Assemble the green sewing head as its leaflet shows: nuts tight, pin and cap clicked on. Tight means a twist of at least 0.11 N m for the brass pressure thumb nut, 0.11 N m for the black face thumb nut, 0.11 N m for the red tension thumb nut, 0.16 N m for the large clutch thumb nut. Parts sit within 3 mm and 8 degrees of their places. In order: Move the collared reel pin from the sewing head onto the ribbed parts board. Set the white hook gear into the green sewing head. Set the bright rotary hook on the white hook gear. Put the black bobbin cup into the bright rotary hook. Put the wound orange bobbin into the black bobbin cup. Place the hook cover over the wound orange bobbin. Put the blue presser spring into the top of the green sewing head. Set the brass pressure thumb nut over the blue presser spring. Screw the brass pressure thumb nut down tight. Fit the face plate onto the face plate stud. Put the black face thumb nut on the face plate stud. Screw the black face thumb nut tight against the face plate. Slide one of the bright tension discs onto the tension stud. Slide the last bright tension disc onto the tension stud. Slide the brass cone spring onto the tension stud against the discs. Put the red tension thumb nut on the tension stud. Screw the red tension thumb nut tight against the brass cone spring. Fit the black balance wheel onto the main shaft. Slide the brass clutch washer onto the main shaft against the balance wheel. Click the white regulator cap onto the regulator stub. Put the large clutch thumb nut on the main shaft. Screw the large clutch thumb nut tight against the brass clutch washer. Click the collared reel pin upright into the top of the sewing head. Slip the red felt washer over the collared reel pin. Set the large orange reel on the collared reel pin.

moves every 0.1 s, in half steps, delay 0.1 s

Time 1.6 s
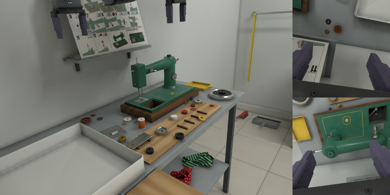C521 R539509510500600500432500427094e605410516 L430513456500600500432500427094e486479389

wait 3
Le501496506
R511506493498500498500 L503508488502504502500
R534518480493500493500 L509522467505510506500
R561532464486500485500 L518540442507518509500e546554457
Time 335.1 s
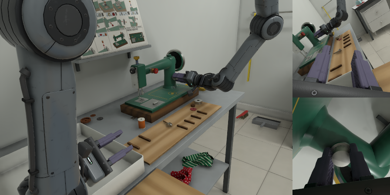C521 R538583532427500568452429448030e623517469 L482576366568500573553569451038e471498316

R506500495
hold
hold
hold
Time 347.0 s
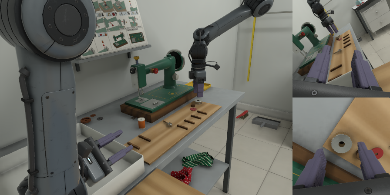C521 R562598496500600500504500400056e631495503 L482576366568500573553569451038e471498316

R502518500500476500500
R500522500500472500500
R500522500500472500500
R500522500500480500500
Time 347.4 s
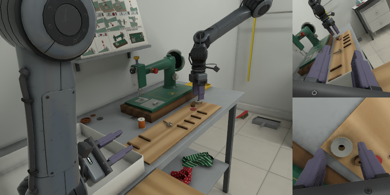C521 R563603496500600500524500403056e629496503 L482576366568500573553569451038e471498316

R500524500500488500500
R500526500
R502526500
R502516500
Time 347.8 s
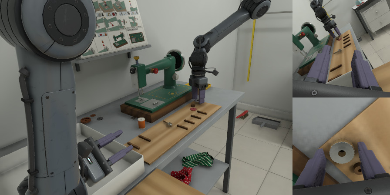C521 R563609496500600500529500404056e627498502 L482576366568500573553569451038e471498316

hold
R500500500
R500500500500500500494
hold
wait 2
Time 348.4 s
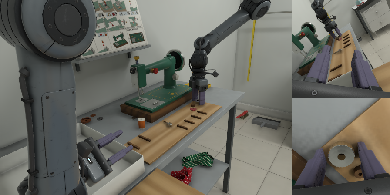C521 R563609496500600500529500404056e627498502 L482576366568500573553569451038e471498316

hold
R500500500500500500494
hold
R500500500500500500494
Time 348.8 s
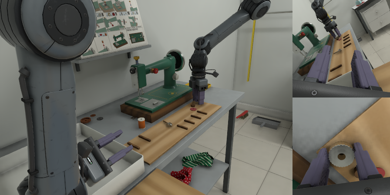C521 R563609496500600500529500404044e627498502 L482576366568500573553569451038e471498316

hold
R500500500500500500494
hold
hold
R500496500
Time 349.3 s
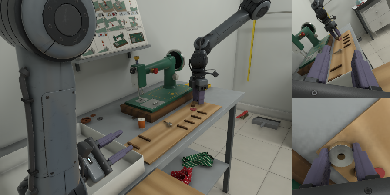C521 R563609496500600500529500404040e627498502 L482576366568500573553569451038e471498316

R500476500
R500454500
R500436502
R500428502
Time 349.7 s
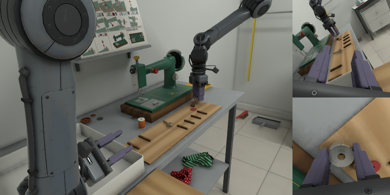C521 R563600496500600500529500404040e630495504 L482576365568500573553569451038e471498316

R498430500
R500442500
R500466500
hold
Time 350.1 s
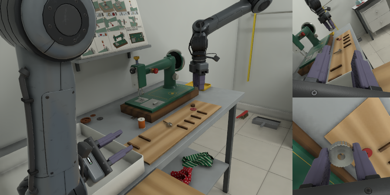C521 R563588496500600500529500404040e632490507 L482576366568500573553569451038e471498316

hold
hold
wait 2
B501497500
B503491500
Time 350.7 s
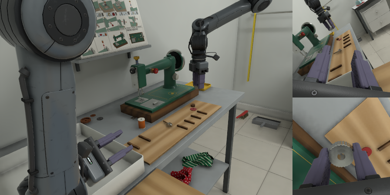C521 R563588496500600500529500404040e632490507 L482576365568500573553569451038e471498316

B506481500
B508470500
B511461500
B513454499
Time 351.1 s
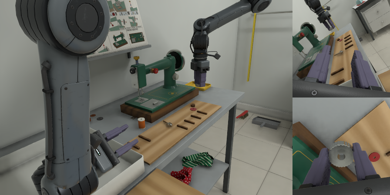C521 R569588507500600500529500404040e638491519 L488576377568500573553569450038e477498328

B515448499
B516443499
B517439500
B518437500
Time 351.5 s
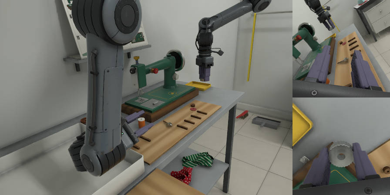C521 R581588530500600500529500404040e650490542 L500576400568500573553569450038e489498351

B518437500
B517439499
B516442499
B515446499
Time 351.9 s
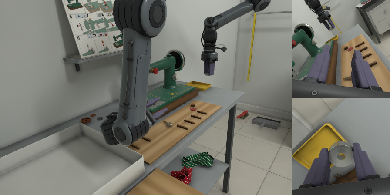C521 R595588556500600500528500404040e664490567 L514576426568500573553569450038e502498376

B514452500
B511461500
B509469500
B506478500
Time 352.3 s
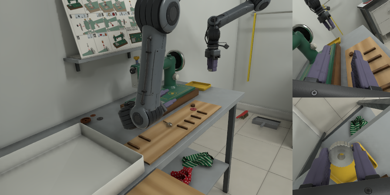C521 R604588573500600500528500404040e673490584 L523576443569500573553569450038e511498393

B503488500
hold
hold
hold
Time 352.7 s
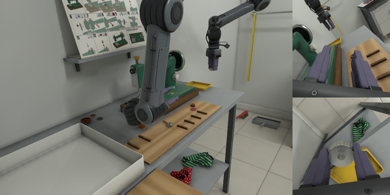C521 R605588575500600500528500404040e674490586 L524576445569500573553569450038e512498396

hold
hold
hold
hold
R492494499495490507500
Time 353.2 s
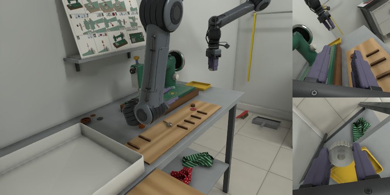C521 R605588575500600500528500404040e674490586 L524576445569500573553569450038e512498396

R482490498487480514500
R477488497486476516500
R475488495486474518500
R475488495486472520500
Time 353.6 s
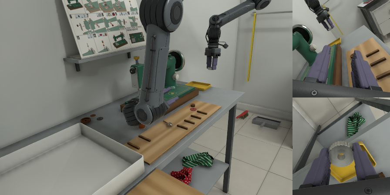C521 R601586574491599491543495410040e676487588 L524576445569500573553569450038e512498396

R477488497486472522500
R475486497486472522500
R475486497486474522500
R475486497489474523500
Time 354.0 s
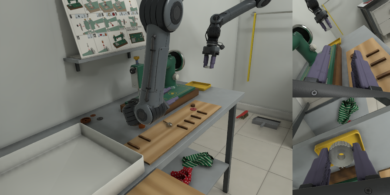C521 R596583573479595477562495422040e678485589 L524576445569500573553569450038e512498396

R477486495491474525500
R477486495491476525500
R477486497491476525500
R475484497493476527500
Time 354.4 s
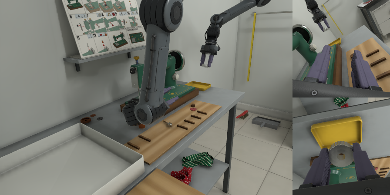C521 R591581572469589466575501434040e678484589 L524576445569500573553569450038e512498396

R475486497493476529500
R475486497493478529500
R477486497493478529500
R477486497495480529504
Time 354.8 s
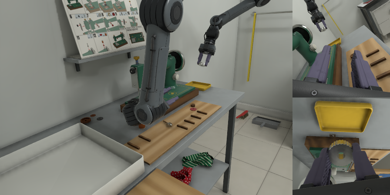C521 R585577572456577453585518450038e677485589 L524576445569500573553569450038e512498396

R475486497496480531500
R475486497496480533500
R475486497498482532500
R475484497498484532500
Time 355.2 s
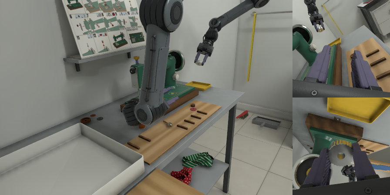C521 R580574571447564444585537462038e674487589 L524576445569500573553569450038e512498396

R475484497498484532500
R476486499498486532500
R475486497500486534500
R478486499500488534500
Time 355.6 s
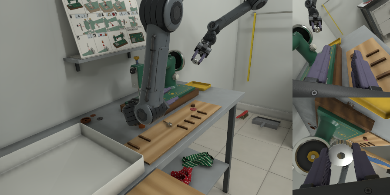C521 R574571570440548436577557471038e670489589 L524576445569500573553569450038e512498396

R478486499500488534500
R478486499500490536500
R476486499500492536500
R475488497500492534500
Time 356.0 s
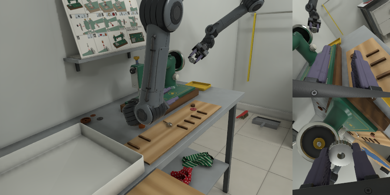C521 R569568570435531431560577478038e664492589 L524576445569500573553569450038e512498396

R476486499502492536500
R478486499502494536500
R482488500502496534500
R486490498501498528500
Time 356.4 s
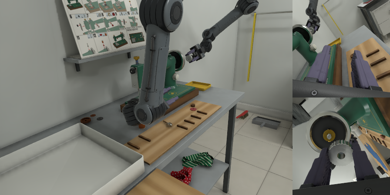C521 R564565569433514428538590481038e656495589 L524576445569500573553569450038e512498396

R490492499501500522500
R494494499500500520500
R492496497500500518500
R478496486499500510500
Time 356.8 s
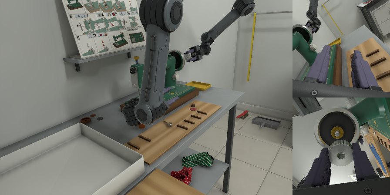C521 R562563569432502427522596482038e651496589 L524576445569500573553569450038e512498396

R469494479
R478496484
hold
R500500502
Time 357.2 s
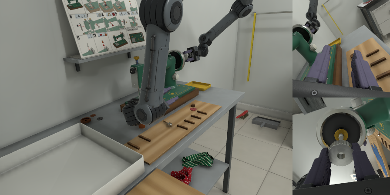C521 R557563566432500427519596482038e650498588 L524576445569500573553569450038e512498396

hold
R498500496
R484498482
R470498467500498502500
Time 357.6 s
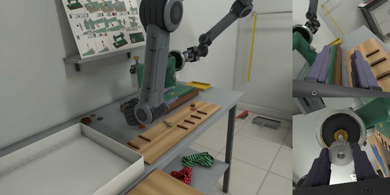C521 R557563565431500427519596482038e650498587 L524576445569500573553569450038e512498396

R465498462
R466498464500500500500
R472500471
R477500476
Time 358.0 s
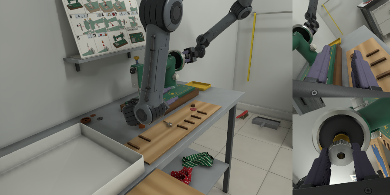C521 R549562557432500427519597482038e647501584 L524576445569500573553569450038e512498396

R484498484
R488498487
R493500493
hold
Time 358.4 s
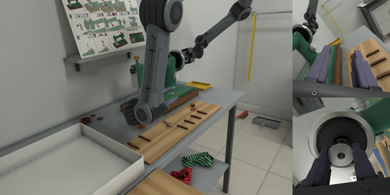C521 R546562554432500427519597482038e646502583 L524576445569500573553569450038e512498396

hold
hold
R500498500470500469500
R498498500442500438500
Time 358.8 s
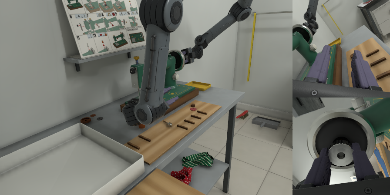C521 R546562553432500427522595479038e646503582 L524576445569500573553569450038e512498396

R498498498434500431500
R496498498433500429500
R496498498433500429500
R496498498433500429500
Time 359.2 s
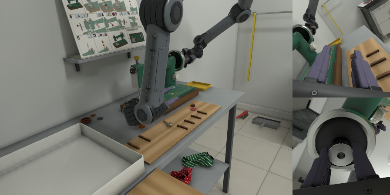C521 R546562553432500427560558444038e644505580 L524576445569500573553569450038e512498396

R496498498431500427500
R496498498431500429500
R496498498433500429500
R496498498433500429500
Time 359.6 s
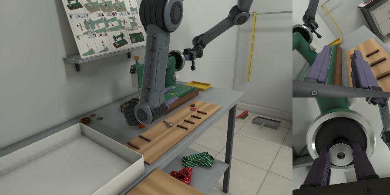C521 R545562554432500427571477434038e640508576 L524576445569500573553569450038e512498396

R496498498431500429500e491504493
R496500498431500429500e498500500
R496500498433500429500e498500498
R496500498433500429500e498500498
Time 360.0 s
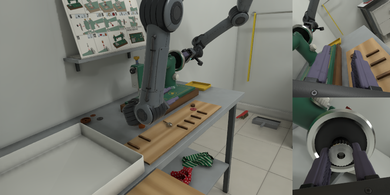C521 R545562554432500427540416463038e639509575 L524576445569500573553569450038e512498396

R496500498433500429500e500500498
R496500498433500429500e500502498
R496500498431500427500e500500500
R498500498433500427500e500500500
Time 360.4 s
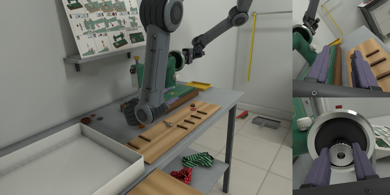C521 R545562554432500427487402512038e639509575 L524576445569500573553569450038e512498396

R498500500433500429500e500498500
R498500500433500429500e500500500
R498500500433500429500e498502498
R498500500433500427500
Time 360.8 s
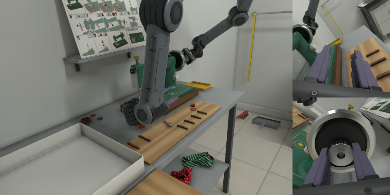C521 R545563553432500427441440555038e639509575 L524576445569500573553569450038e512498396

R500500500433500427500e493504493
R500500500438500433500
R500500500461500458500
hold
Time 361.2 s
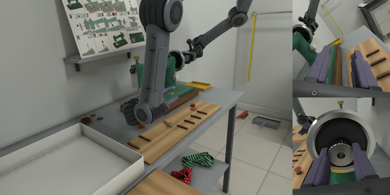C521 R545563553432500427427505568038e637510573 L524576445569500573553569450038e512498396

R500500500498500498500
hold
R500500500500500500511
hold
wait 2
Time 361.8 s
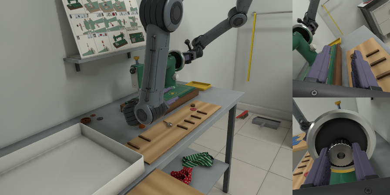C521 R545563553432500427427509568038e637510573 L524576445569500573553569450038e512498396

hold
hold
R500500500505500505500
R500500500530500531500
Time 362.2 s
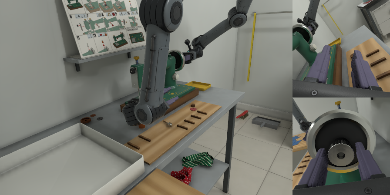C521 R545563553432500427427507568049e637510573 L524576445569500573553569450038e512498396

R500498502557500560500e522490516
R500498502569500573500
R500498500569500575500
R498500500569500575500
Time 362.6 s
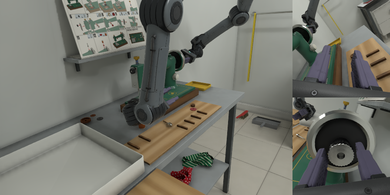C521 R545562553432500427441441555049e641508576 L524576445569500573553569450038e512498396

R500500500569500575500
R500500500569500575500
R500500500569500575500
R500500500569500573500
